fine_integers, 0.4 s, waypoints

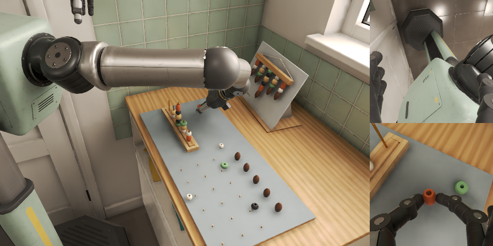R 498 -449 58, 27 62 -74, 95 -28 11, 14, tips 0 -19 145, 23 87 141, 0 13 146, -23 88 140. L 226 -169 481, -22 3 -98, -82 -55 16, 126, tips 0 76 145, 23 -74 147, 0 -74 147, -23 -74 147. Camera -411 -705 728, 73 27 -63, 35 -94 1
49754,-44902,5831,-20870,-16281,-9048,1424,0,-1888,14490,2303,8730,14052,0,1306,14578,-2303,8779,14010,22608,-16907,48077,26794,-14534,-3145,12610,0,7574,14486,2303,-7407,14654,0,-7407,14654,-2303,-7407,14654

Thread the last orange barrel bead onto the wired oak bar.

49727,-44950,3729,-20105,-15558,-10279,0,0,-1530,14391,2303,8633,14045,0,606,14278,-2303,8679,14011,22640,-16894,48076,26790,-14537,-3149,12610,0,7574,14486,2303,-7408,14653,0,-7408,14654,-2303,-7407,14654
